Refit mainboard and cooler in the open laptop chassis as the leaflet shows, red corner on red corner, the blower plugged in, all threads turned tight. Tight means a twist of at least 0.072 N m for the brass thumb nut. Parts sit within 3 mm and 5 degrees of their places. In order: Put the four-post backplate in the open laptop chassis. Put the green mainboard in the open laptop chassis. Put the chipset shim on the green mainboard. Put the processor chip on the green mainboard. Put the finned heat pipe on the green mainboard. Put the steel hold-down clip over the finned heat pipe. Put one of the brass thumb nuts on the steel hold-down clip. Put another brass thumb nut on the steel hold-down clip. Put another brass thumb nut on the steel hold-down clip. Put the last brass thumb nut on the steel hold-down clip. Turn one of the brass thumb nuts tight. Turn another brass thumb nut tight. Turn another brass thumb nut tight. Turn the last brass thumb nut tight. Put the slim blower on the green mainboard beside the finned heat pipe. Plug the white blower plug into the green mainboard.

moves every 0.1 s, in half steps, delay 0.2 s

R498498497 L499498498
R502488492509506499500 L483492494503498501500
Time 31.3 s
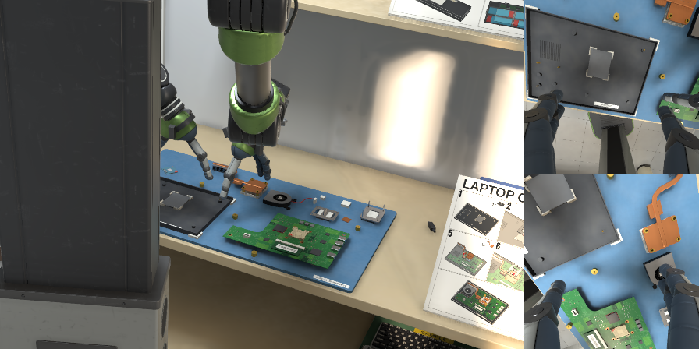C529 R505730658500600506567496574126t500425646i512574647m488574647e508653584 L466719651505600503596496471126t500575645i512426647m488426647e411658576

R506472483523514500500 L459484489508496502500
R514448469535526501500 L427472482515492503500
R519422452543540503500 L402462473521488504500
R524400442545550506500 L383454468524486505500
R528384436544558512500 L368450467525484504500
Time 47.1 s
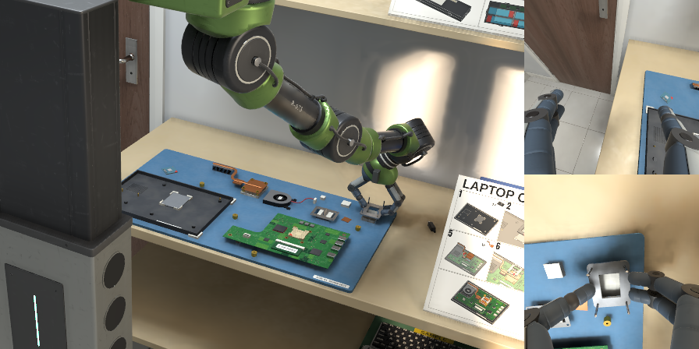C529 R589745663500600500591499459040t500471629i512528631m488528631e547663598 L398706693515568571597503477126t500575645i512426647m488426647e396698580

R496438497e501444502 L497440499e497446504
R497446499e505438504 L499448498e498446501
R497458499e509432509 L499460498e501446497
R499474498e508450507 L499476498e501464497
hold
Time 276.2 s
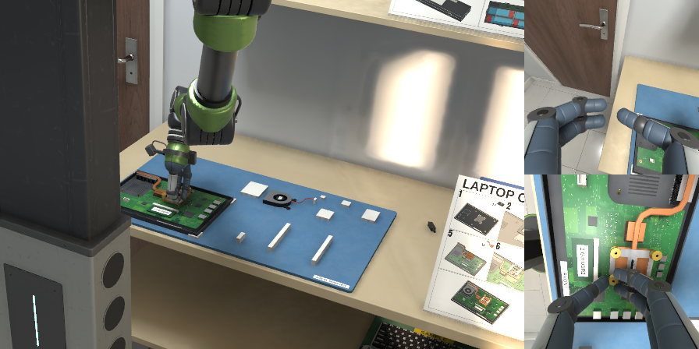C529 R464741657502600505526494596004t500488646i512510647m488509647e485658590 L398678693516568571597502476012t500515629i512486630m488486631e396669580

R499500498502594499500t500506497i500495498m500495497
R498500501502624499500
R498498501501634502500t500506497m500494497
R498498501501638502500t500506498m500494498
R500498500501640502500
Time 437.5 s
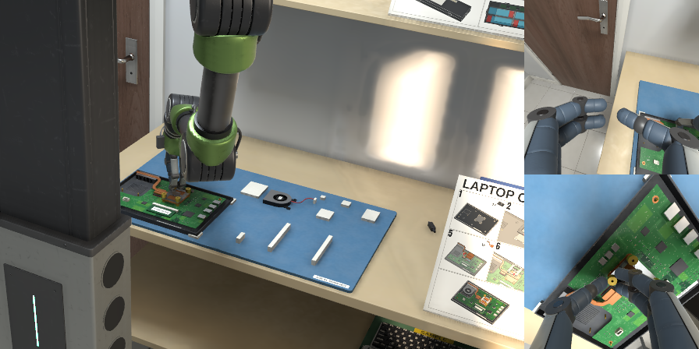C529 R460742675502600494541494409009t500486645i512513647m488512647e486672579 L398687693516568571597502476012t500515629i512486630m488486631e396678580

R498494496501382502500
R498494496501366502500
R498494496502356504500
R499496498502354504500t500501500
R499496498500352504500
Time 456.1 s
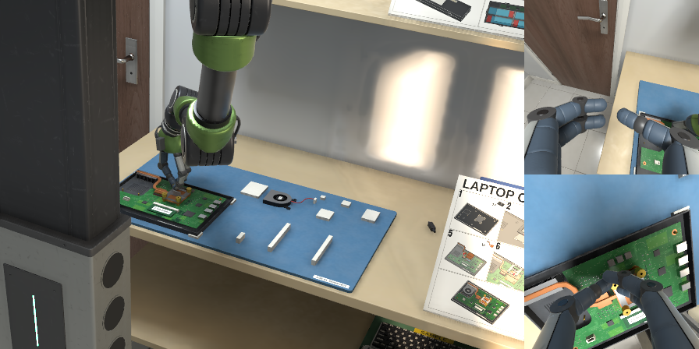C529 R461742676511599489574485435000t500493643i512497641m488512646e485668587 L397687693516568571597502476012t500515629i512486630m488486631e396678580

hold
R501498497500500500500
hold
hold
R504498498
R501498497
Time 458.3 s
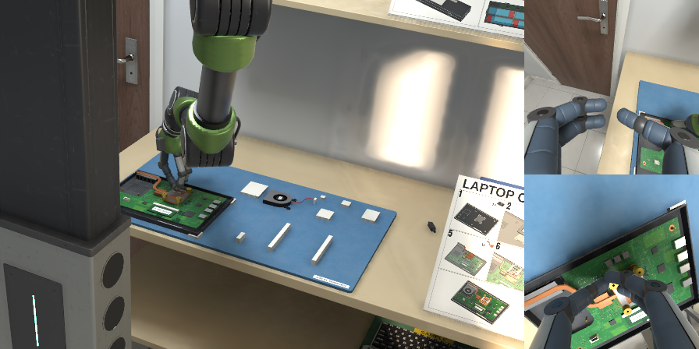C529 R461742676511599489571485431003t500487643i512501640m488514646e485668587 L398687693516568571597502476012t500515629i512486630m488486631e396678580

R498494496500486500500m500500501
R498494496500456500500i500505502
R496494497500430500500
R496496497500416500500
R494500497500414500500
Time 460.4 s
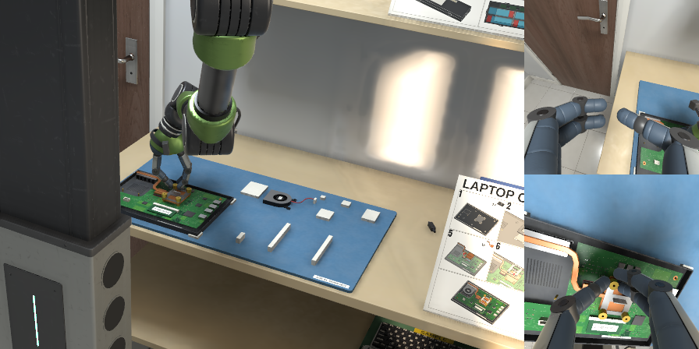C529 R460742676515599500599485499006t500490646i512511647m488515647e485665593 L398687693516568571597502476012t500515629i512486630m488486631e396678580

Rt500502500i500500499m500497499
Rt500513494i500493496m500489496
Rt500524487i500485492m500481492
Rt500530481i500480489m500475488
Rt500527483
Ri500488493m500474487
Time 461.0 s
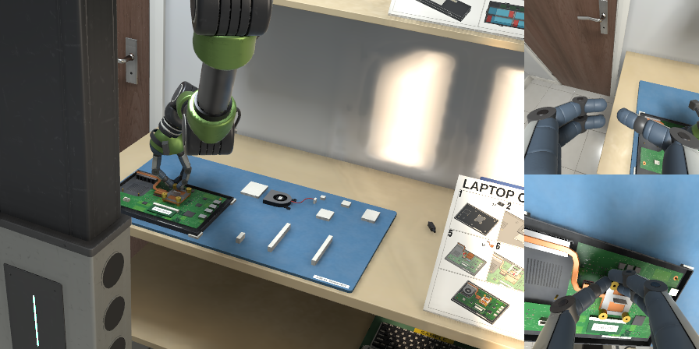C529 R460742676515599500599485499000t500492644i512502643m488514647e485665593 L398687693516568571597502476012t500515629i512486630m488486631e396678580

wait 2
Rt500525485
hold
R505496502500508500500
R505496502500522500500
R507496501500536500500
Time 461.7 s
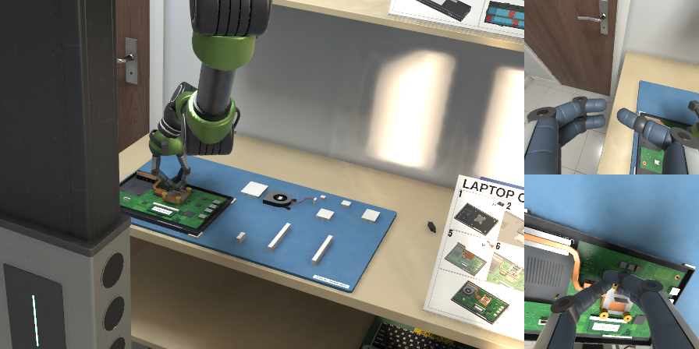C529 R459743676515599500599485499000t500493644i512498642m488513646e485665593 L397687693516568571597502476012t500515629i512486630m488486631e396678580

R508496503502546499500
R507496501502540499500
R506496499502526499500
hold
hold
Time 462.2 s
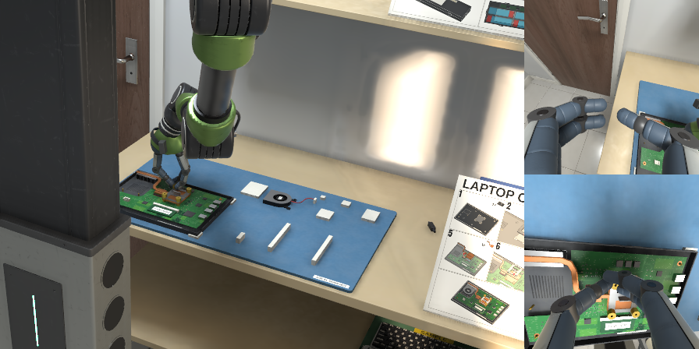C529 R460743676515599496596485475000t500493644i512498642m488513646e485666591 L397687693516568571597502476012t500515629i512486630m488486631e396678580

hold
R508498498500546500500
R511498499500586500500
R510498497500584500500
hold
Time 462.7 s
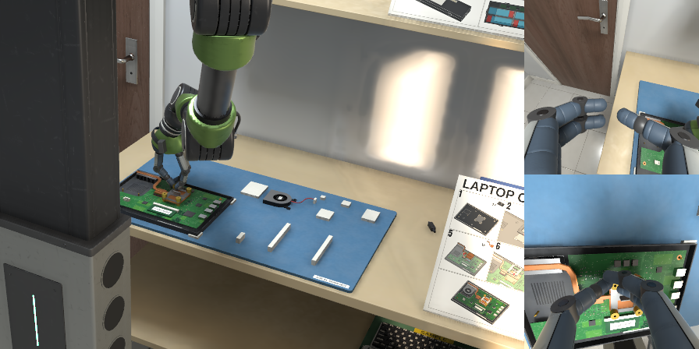C529 R460743676514599494591484461000t500493644i512498642m488513646e485667590 L397687693516568571597502476012t500515629i512486630m488486631e396678580

hold
hold
hold
hold
R501498497
hold
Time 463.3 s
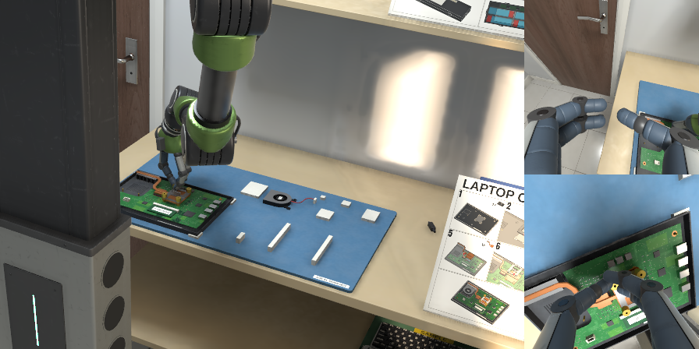C529 R461743676512599490576484437000t500493644i512498642m488514646e485668588 L397687693516569571597502476012t500515629i512486630m488486631e396678580

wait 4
Rt500524485m500474486
Rt500523485i500490494
Rt500516491i500493496m500481492
R503498496t500504498i500499499m500494498
R503496494t500498500i500502500m500501500
Rt500496500i500504500m500502500
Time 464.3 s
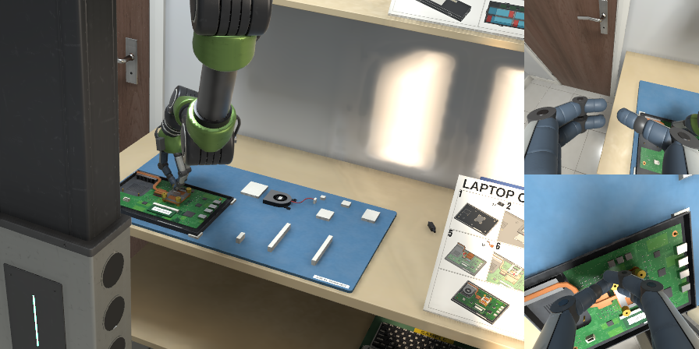C529 R461743676512599490576484437000t500493643i512498642m488514647e485668588 L398687693516568571597502476012t500515629i512486630m488486631e396678580

R502496495t500496500i500505500m500503500
R503494496t500496500i500507501m500505500
R501492497t500493501i500513503m500503500
Ri500513504m500501500
Ri500511503m500499500
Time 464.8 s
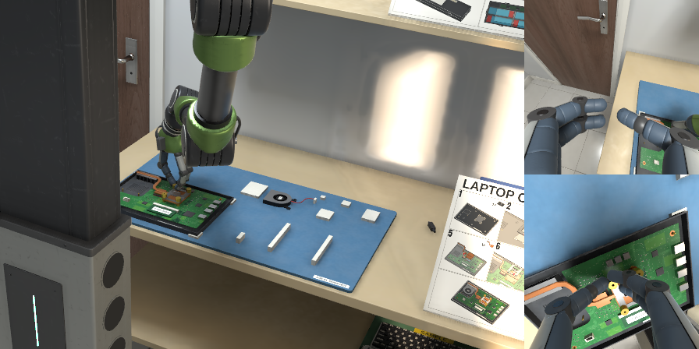C529 R461742676512599490576484437007t500487644i512504642m488518647e485668587 L398687693516568571597502476012t500515629i512486630m488486631e396678580

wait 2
Ri500502501
Ri500501501
R501494497503496501500i500502501m500499500
R502482495508484503500t500504499i500497499m500495498
R503472489516466505500t500502501i500498500m500498500
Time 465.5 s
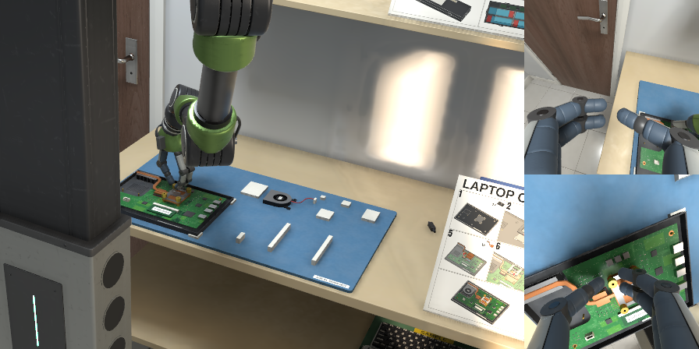C529 R461741676512599490576484437019t500482645i512518646m488518647e485668587 L398687693516568571597502476012t500515629i512486630m488486631e396678580

R504470482530434509500t500504499i500495499m500495499
R508476476540406513500t500498501i500501501m500501501
R508482473548382509500t500499500i500500501
R508484471548368502500t500499501
R506486472546360489500m500501500
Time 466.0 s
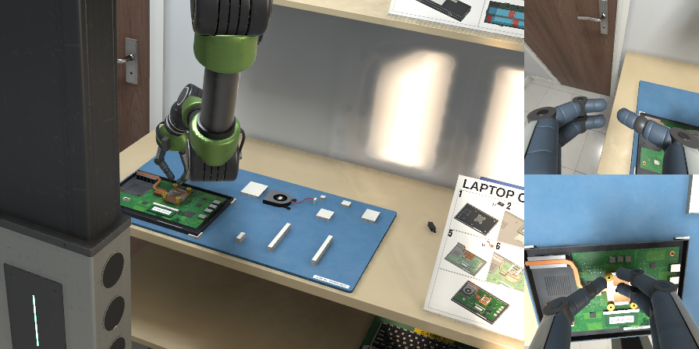C529 R462737674507599511595497470014t500484645i512515646m488514646e488672579 L398687693516568571597502476012t500515629i512486630m488486631e396678580

R506488472543358478500
R504490473539358466500
R504492473535360459500
R504494473530360453500
R506498472523362450500
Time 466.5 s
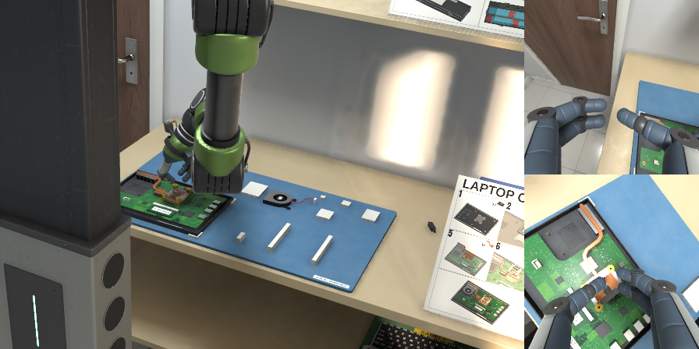C529 R463734669490591541575480563015t500483646i512516647m488515647e491675571 L398687693516568571597502476012t500515629i512486630m488486631e396678580

R506500472517362446500
R504502473512362444500
R505504475505360445500
R505506475500358448500
R506508477494358454500
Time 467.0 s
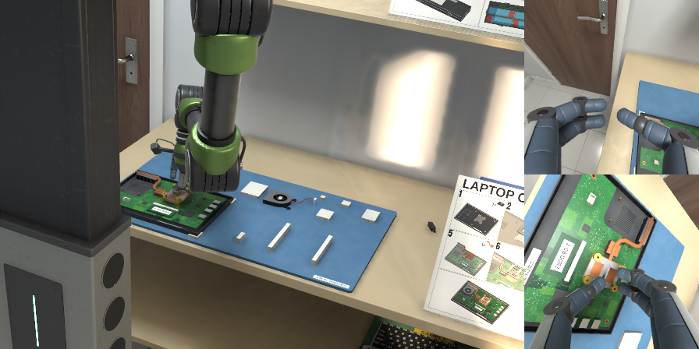C529 R464734664481590540477456587015t500484646i512516647m488515647e489674572 L398687693516568571597502476012t500515629i512486630m488486631e396678580

R506508477489358461500
R505510479483364468500
R506512481481376476500
R505516484482402482500
R504518487486432490500
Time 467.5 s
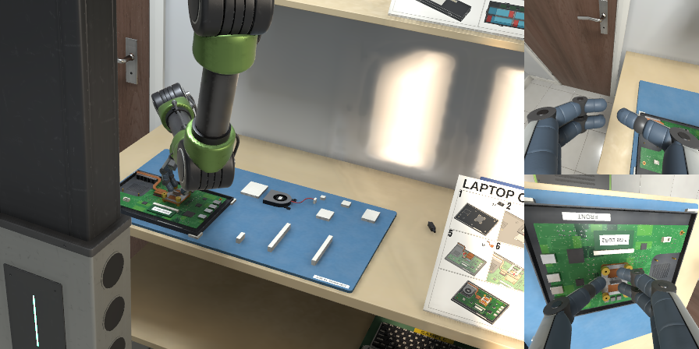C529 R465736659480597513405478522015t500484646i512516647m488515647e485674573 L398687693516568571597502476012t500515629i512486630m488486631e396678580

R502514490492462493500
hold
hold
hold
R501500497
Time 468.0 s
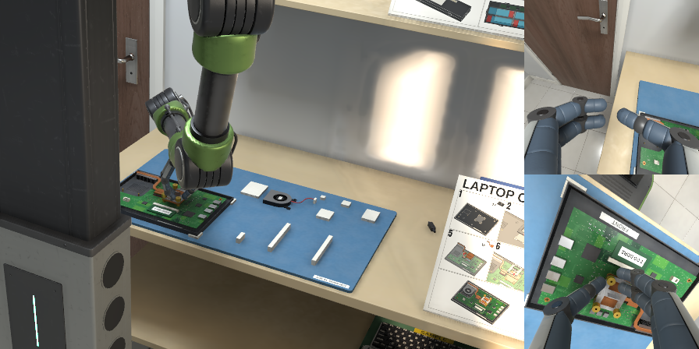C529 R465739657485599498402485485015t500484646i512516647m488515647e484673574 L398687693516568571597502476012t500515629i512486630m488486631e396678580

R502504499t500499500i500501500m500501500
R502510499
R502514499499500503500
R502514499
R504510498
hold
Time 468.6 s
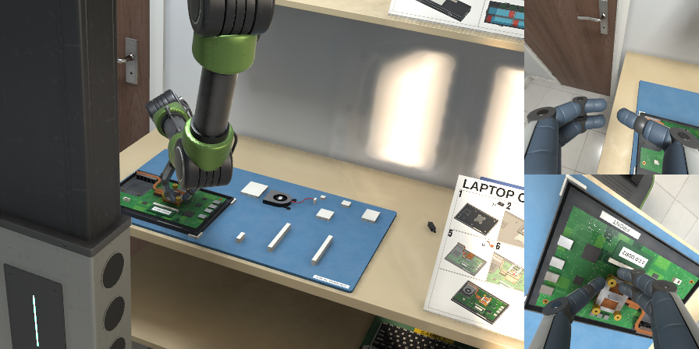C529 R465741657485599498402485485016t500483646i512516647m488516647e484673574 L398687693516568571597502476012t500515629i512486630m488486631e396678580

hold
R501500497
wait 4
R499498498
hold
hold
R500498500499500498500t500505500i500494500m500495500
hold
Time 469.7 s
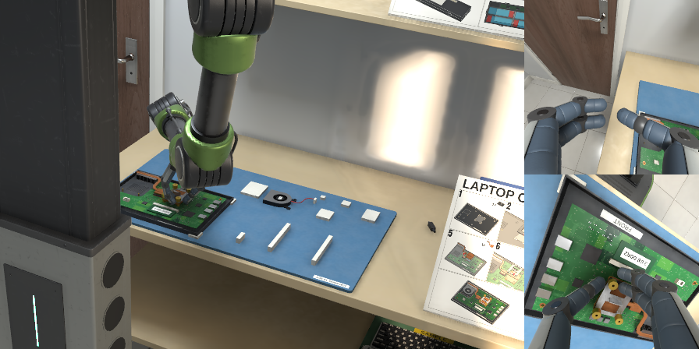C529 R465742657484599497403484485017t500483646i512516647m488516647e484673575 L398687693516568571597502476012t500515629i512486630m488486631e396678580

Rt500505500i500494500m500495500
R501500497502500499500t500506500i500493499m500495500
Rt500501500i500493500m500499500
Rt500502499i500498499m500498499
Rt500512494i500492496m500489495
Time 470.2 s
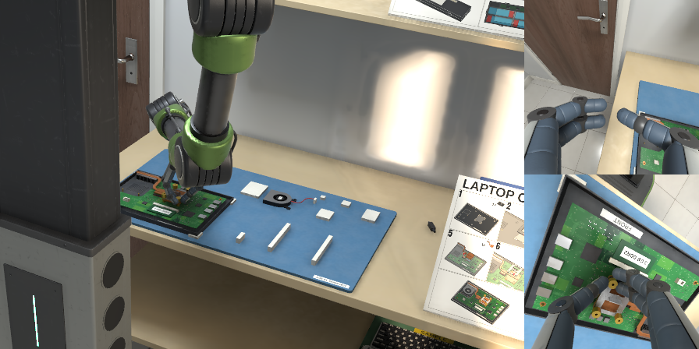C529 R465742657485599497402485485005t500488646i512509647m488512647e484673575 L398687693516568571597502476012t500515629i512486630m488486631e396678580

Rt500523487i500485491m500481491
Rt500529482i500480488m500475487
Ri500485491m500474487
Rt500525485
Ri500490494m500474486
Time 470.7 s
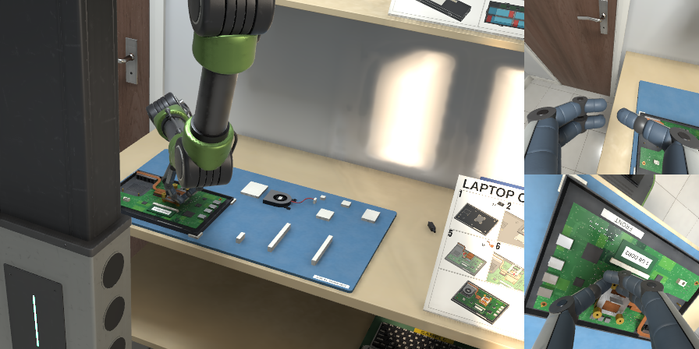C529 R466743657485599498402485485000t500492643i512497641m488512647e484673575 L398687693516568571597502476012t500515629i512486630m488486631e396678580

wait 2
R495498496500538500500
R495498494500572500500
R495496494500570500500
R497496495t500525484m500478488
hold
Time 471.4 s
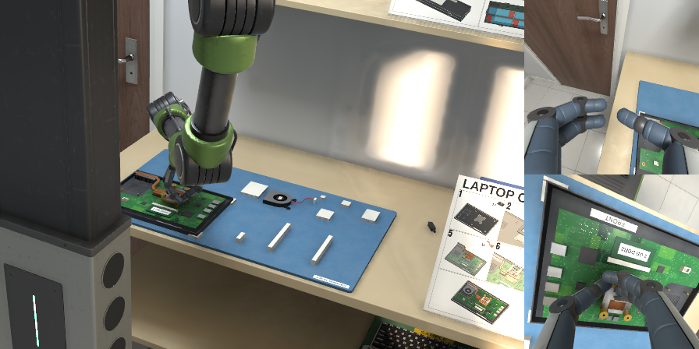C529 R465743658485599502402485508000t500493643i512496641m488509646e483673576 L398687693516568571597502476012t500515629i512486630m488486631e396678580

hold
hold
hold
R501498497
hold
hold
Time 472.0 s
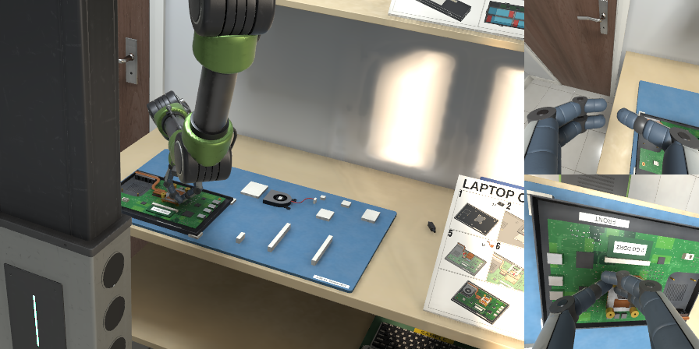C529 R465743658485599503403485519000t500493643i512495640m488510646e483672578 L398687693516569571597502476012t500515629i512486630m488486631e396678580

R498498496
R501498497
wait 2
Rt500523485i500492495
Rt500522485i500493495
Rt500522486m500477488
Rt500520486i500495495
Ri500494496m500476488
Rt500516490i500496497m500481491
R498498496t500504497i500500499m500492497
R495496494t500496501i500504501m500501500
Rt500495500i500505501m500502500
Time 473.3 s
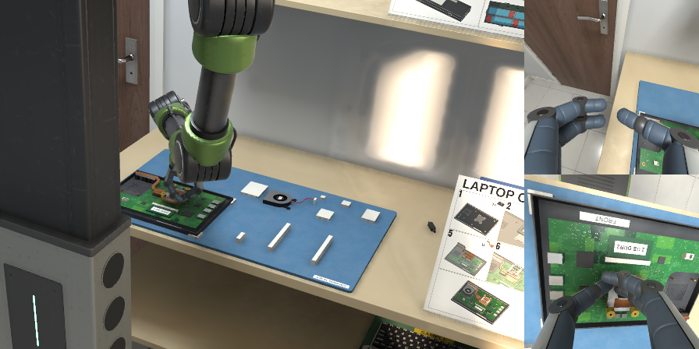C529 R466743658485599503403484518000t500494642i512496639m488510646e483672578 L398687693516568571597502476012t500515629i512486630m488486631e396678580

R497494495t500494500i500507501m500503500
R500494496t500495500i500507501m500504500
R501492497t500494502i500513504m500506500
Rt500495502i500514505m500506500
Rt500496502i500513505m500503500
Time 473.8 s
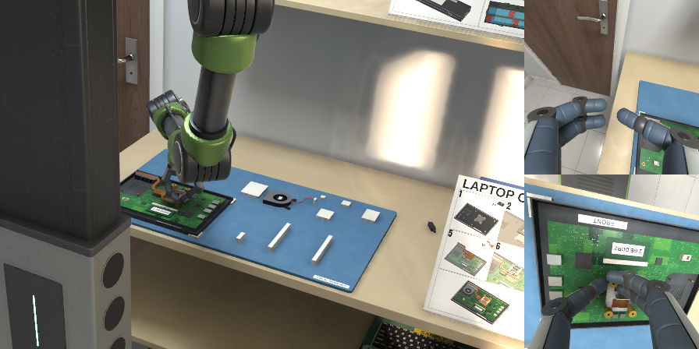C529 R465742657485599503403485519006t500486642i512503640m488514646e483672578 L398687693516568571597502476012t500515629i512486630m488486631e396678580

hold
R501498497t500498501i500504502
Rt500499501
hold
Lt500502502i500498502m500498502
Lt500514511i500487511m500487510
Rt500501500 Lt500535518i500466518m500466518
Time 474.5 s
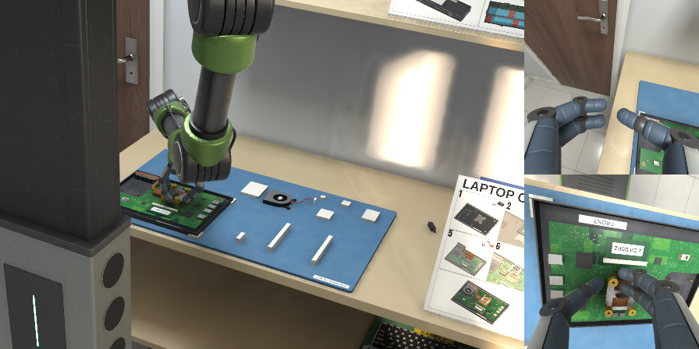C529 R465741657485599503403485519021t500480645i512518646m488518646e483672578 L398687693516568571597502476012t500515629i512486630m488486631e396678580

Lt500549515i500454515m500454515
Lt500543507i500458507m500458507
Lt500526500i500474500
Lt500514497i500484497m500484497
hold
